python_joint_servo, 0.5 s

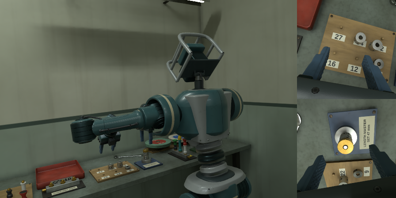R joints 70 1 -66 81 -115 106 155, 457 57 997, 1 3 -100, -99 -11 -2, 78. L joints 49 86 -56 133 -123 65 54, 421 335 1009, 55 0 -84, 1 -100 0, 58. Torso joints 447. Base. Camera -720 740 1365, 85 -52 -7, -52 -85 -6
right.servo_j([1.213, 0.021, -1.159, 1.408, -2.013, 1.847, 2.702])
right.gripper.move(0.078)
left.servo_j([0.852, 1.499, -0.983, 2.321, -2.153, 1.131, 0.940])
left.gripper.move(0.058)
torso.move(0.447)
base.move(0.000, 0.000, 0.000)

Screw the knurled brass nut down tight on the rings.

right.servo_j([1.134, 0.328, -0.988, 1.875, -1.948, 1.741, 2.783])
right.gripper.move(0.088)
left.servo_j([0.853, 1.500, -0.982, 2.321, -2.150, 1.131, 0.939])
torso.move(0.446)
